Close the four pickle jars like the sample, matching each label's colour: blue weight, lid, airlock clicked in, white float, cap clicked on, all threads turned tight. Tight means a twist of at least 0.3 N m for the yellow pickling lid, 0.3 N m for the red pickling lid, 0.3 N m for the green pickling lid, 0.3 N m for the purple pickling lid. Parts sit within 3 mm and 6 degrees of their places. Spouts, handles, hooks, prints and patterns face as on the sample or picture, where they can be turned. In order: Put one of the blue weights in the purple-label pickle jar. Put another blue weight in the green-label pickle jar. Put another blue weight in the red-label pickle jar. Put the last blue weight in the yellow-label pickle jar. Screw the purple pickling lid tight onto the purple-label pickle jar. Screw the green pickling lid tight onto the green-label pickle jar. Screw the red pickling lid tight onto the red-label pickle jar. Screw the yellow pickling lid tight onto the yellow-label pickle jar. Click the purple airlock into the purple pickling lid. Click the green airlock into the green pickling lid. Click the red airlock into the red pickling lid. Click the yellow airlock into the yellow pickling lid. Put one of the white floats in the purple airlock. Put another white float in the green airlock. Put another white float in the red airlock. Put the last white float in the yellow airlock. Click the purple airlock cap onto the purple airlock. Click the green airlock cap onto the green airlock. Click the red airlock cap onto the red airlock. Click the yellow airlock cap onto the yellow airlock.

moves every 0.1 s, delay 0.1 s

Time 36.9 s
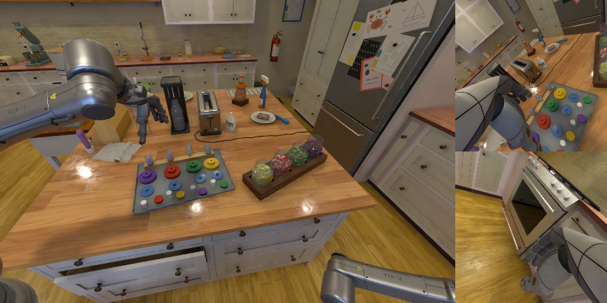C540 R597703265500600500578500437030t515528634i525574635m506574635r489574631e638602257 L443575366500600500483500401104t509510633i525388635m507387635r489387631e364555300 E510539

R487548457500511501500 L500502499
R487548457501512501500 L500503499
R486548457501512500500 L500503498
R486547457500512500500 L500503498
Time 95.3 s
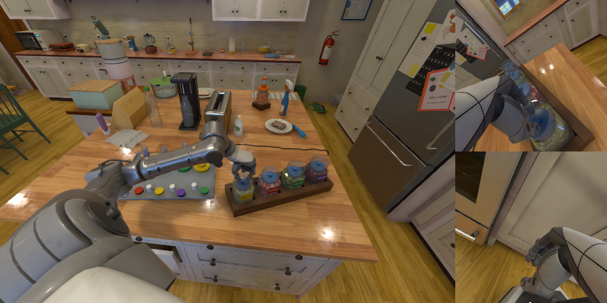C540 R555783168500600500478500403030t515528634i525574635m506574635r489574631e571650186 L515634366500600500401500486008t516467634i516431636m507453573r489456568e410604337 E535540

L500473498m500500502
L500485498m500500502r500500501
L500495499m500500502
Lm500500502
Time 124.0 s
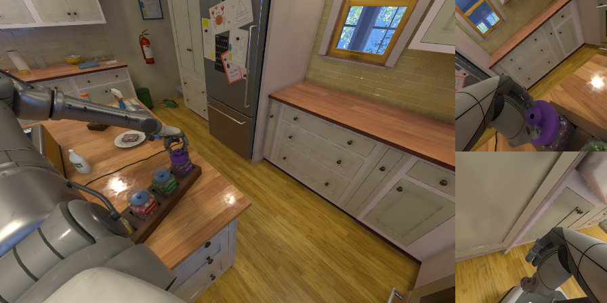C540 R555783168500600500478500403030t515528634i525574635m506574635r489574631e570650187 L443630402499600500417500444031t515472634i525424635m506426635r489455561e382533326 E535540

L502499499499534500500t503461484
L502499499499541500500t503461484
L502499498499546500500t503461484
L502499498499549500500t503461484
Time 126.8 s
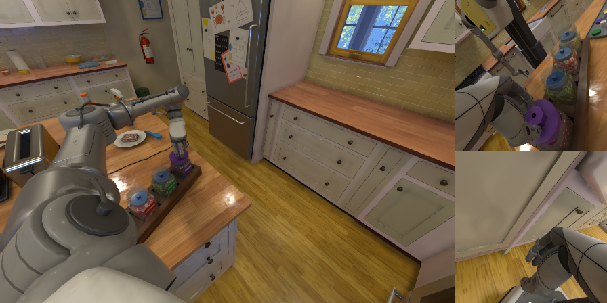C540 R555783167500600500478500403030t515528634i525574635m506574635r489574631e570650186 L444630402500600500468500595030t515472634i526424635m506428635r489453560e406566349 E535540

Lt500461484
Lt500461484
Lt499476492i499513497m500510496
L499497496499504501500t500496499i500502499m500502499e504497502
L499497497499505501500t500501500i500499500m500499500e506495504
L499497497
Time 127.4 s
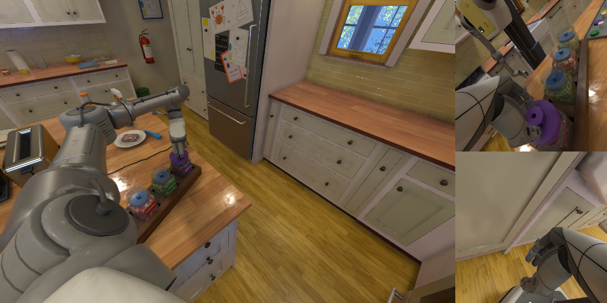C540 R555783167500600500478500402030t515528634i525574635m506574635r489574631e570650186 L444630401500600500470500595033t515474634i525423635m506428635r489453560e407565349 E535540

Lt500499500i500499500m500498500
Lt500499500i500499500
L500494498t500501499i500496500m500496500
L501484498t499505499i500494500m501493500r500502504e501490502
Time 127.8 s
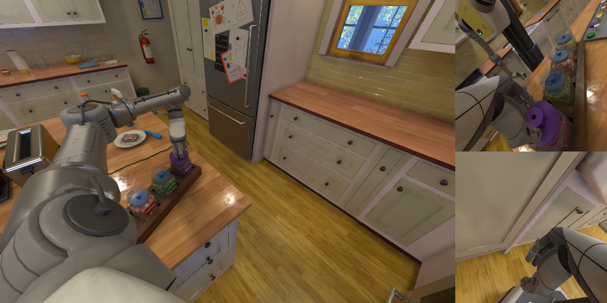C540 R555783167500600500478500402030t515528634i525574635m506574635r489574631e570650186 L444630401500600499473501596037t514477634i525421635m506425635r489453560e407564350 E535540

L509474499501496500500t499505499m501493500r500503507
L527472501501487500500t499503500i500498500m501496500r500503507
L543476503500480500500i500501500r500501506
L554485504500477500500t500499500i500502500m500501500r500500504
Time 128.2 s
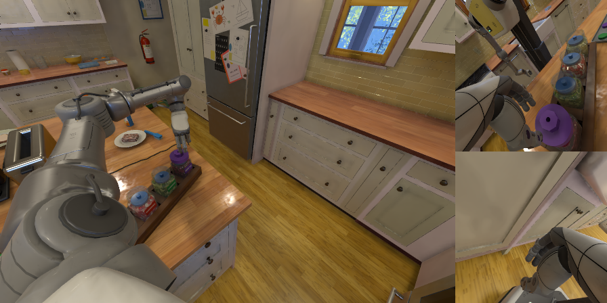C540 R556783167500600500478500402030t515528634i525574635m506574635r489574631e571650186 L451621402499600500462500593048t513481633i525416635m507418635r489457567e408560351 E535540

L558491505500475500500t500499500i500503500
L560493505500475500500
L551493503500479499500r500500501e514500507
L529496501501488499500e508499504
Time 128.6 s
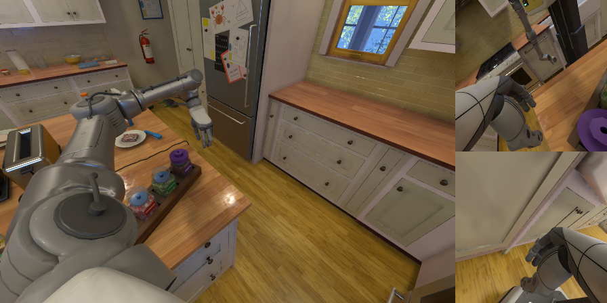C540 R555783167500600500478500403030t515528634i525574635m506574635r489574631e570650186 L473617405498600499434499575045t514480633i525419635m507419635r489456571e414561354 E535540

L509498499501495499500
hold
hold
B500500501
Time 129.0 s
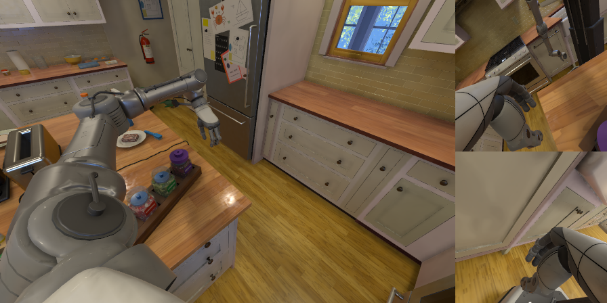C540 R555783167500600500478500403030t515528634i525574635m506574635r489574631e570650187 L478617405499600500428500570045t514480633i525419635m507419635r489457571e415560355 E535540

B500500506
B499500513
B498500522
B497501530
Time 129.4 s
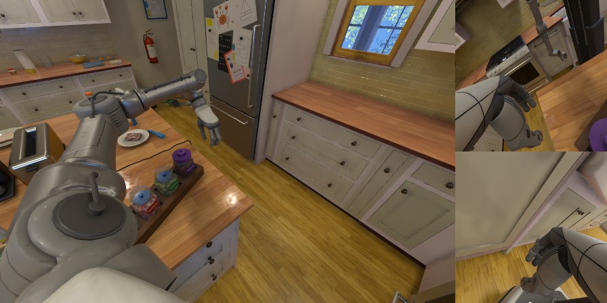C540 R555783167500600500478500403030t515528634i525574635m506574635r489574631e569650186 L478617405499600500428500570045t514480633i525419635m507419635r489457571e415560355 E535540

B497501539
B497501546
B496501553
B495501560
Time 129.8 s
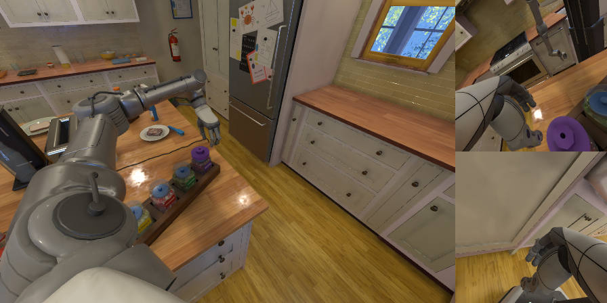C540 R555783167500600500478500402030t515528634i525574635m506574635r489574631e570650185 L478617405499600500428500570045t514480633i525419635m507419635r489456571e418560356 E535540

B495501566
B495501571
B494501576
B494501580
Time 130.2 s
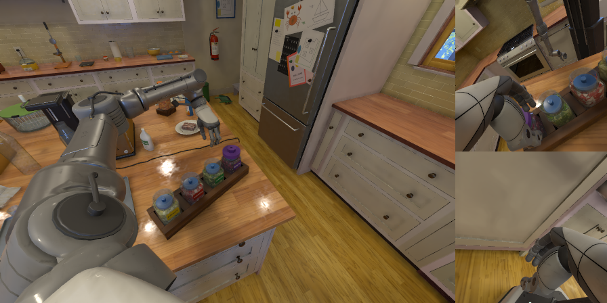C540 R555783167500600500478500402030t515528634i525574635m506574635r489574631e569650184 L478617405499600500428500570045t514480633i525419635m507419635r489457571e419560357 E535540

B494501584
B494501586
B493501587
B493501589
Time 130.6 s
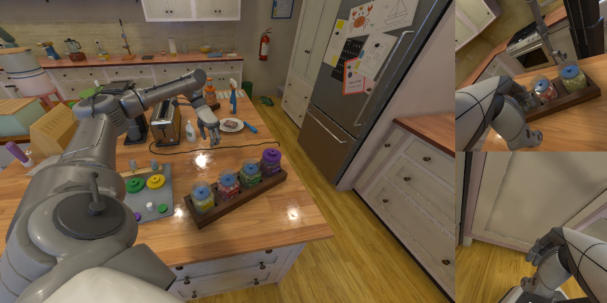C540 R555783167500600500478500402030t515528634i525574635m506574635r489574631e569650184 L478617405500600500428500570045t514480633i525419635m507419635r489457571e419560357 E535540

B493501589
B493501588
B493502586
B494502583
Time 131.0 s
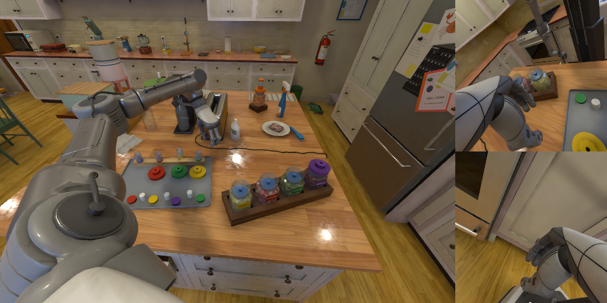C540 R555783167500600500478500403030t515528634i525574635m506574635r489574631e569650184 L478617405500600500428500570045t514480633i525419635m507419635r489456571e419560357 E535540

B494501580
B494500577
B495501572
B495501567
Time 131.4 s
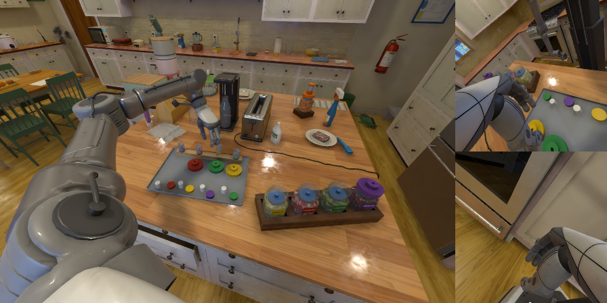C540 R555783167500600500478500403030t515528634i525574635m506574635r489574631e569650184 L478617405500600500428500570045t514480633i525419635m507419635r489457571e419561357 E535540

B496501561
B496501555
B497501548
B497501540
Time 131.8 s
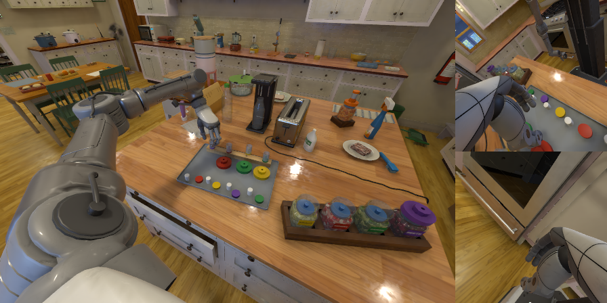C540 R555783167500600500478500403030t515528634i525574635m506574635r489574631e570650185 L478617405500600500428500570045t514480633i525419635m507419635r489457571e418561356 E535540

B497500532
L501498498 B498500523
B499500515
hold
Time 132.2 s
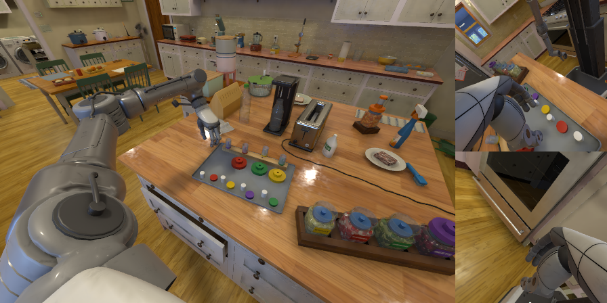C540 R556783167500600500478500403030t515528634i525574635m506574635r489574631e570650186 L478617405500600500428500570045t514480633i525419635m507419635r489457571e416561355 E535540

hold
hold
hold
hold
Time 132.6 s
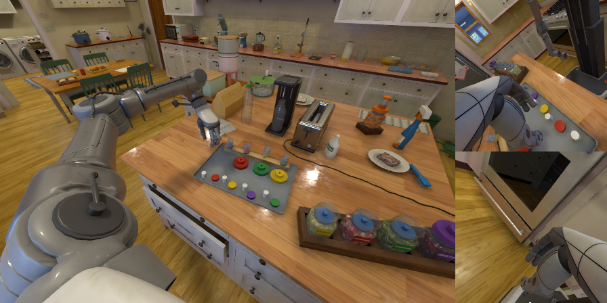C540 R555783167500600500478500403030t515528634i525574635m506574635r489574631e570650186 L478617405499600500428500570045t514480633i525419635m507419635r489457571e415561354 E535540

L517505500500486500500
L534512502500472500500
L543515503500464500500
L544514504501463499500
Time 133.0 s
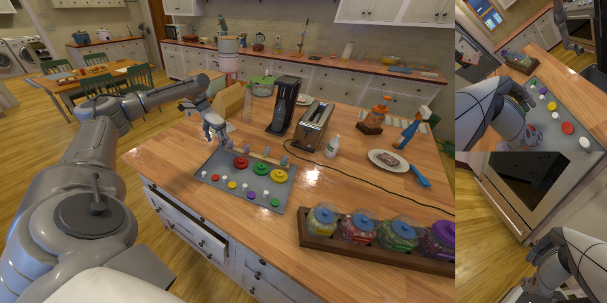C540 R555783167500600500478500403030t515528634i525574635m506574635r489574631e570650186 L486620406499600499413499550045t514480633i525419635m507419635r489457571e415562354 E535540

L544514503501463499500
L543515503501464499500e503503501
L543515503501464499500
L544515503502463499500
